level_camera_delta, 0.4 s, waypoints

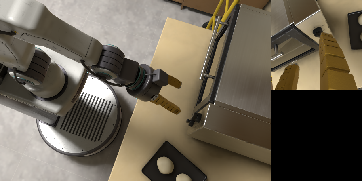R 103 687 170, 69 70 -18, -45 22 -86, 66. Camera 955, 0 96 27, 100 0 0

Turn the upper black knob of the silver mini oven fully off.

R535542480497510450499
